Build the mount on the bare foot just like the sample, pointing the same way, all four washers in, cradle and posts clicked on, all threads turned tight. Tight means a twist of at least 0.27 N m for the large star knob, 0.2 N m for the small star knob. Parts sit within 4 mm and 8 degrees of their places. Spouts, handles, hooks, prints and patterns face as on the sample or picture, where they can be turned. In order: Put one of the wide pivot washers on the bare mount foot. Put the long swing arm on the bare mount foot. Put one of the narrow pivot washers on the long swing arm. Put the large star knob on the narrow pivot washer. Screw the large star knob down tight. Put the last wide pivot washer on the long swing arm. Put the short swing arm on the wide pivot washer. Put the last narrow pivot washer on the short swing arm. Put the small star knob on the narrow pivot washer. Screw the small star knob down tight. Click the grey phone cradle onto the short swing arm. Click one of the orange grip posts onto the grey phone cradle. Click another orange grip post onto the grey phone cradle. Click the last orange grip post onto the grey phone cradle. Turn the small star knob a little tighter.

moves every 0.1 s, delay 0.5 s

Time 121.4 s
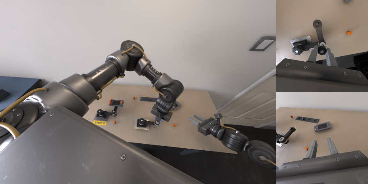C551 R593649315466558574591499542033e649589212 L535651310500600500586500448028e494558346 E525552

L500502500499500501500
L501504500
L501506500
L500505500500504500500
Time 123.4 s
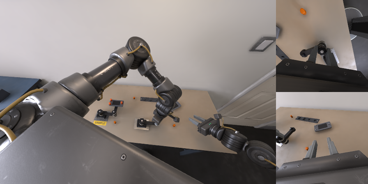C551 R593649315466558574591499542033e649589212 L536656310500600499418499443028e499550343 E525552

L500501500500519499500
L500501500500520500500
L500501500500525500500
L500501500500528499500
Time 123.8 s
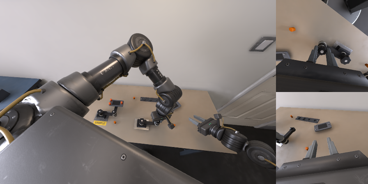C551 R593649315466558574591499542033e649589212 L536656310499600499401499487028e500548342 E525552

L500501500500520499500
hold
hold
L500501500500500500500
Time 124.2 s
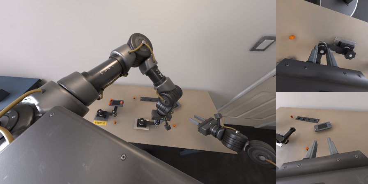C551 R593649315466558574591499542033e649589212 L536656310499600499401500515028e501547341 E525552

hold
hold
L500501500500499500510
L500501500500499500509
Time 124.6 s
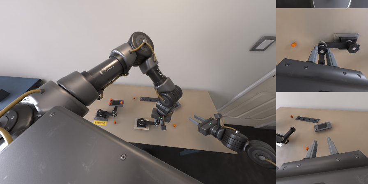C551 R593649315466558574591499542033e649589212 L536656310499600499405500532028e501546341 E525552

hold
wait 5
L499499500500488500500
L499499500500467500500
L499500500500449500500
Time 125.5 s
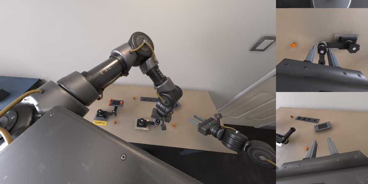C551 R593649315466558574591499542033e649589212 L536656309499600499405500532037e501546341 E525552

L500500500500441500500
L500500500500440501500
L500500500500440501500
L500500500500439501500e495512503
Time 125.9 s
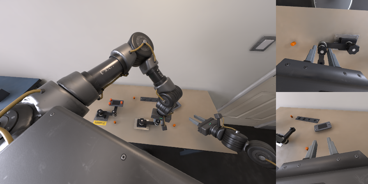C551 R593649315466558574591499542033e649589212 L536656310499600499403500523037e501546341 E525552

L500500501501439501500
L500500500501440501500
L500500499500440500500
L500500500500439500500
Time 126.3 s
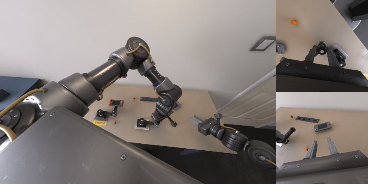C551 R593649315466558574591499542033e649589212 L536656309500600498419499442037e498553344 E525552

L499500500500440501500e497510501
L500500500500440501500
L500500500501440501500
L500500500501439501500e500501500
